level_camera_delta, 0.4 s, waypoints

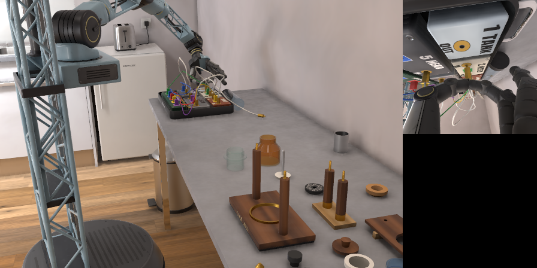R 7 508 2197, 23 66 -72, 97 -18 15, 0, tips 0 -13 159, 30 95 176, 0 6 162, -30 95 176. Base. Camera 599, -1 33 94, 100 3 0

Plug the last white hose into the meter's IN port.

R501509495509498500501t500505497i500501500m500492495r500501499 B500500500
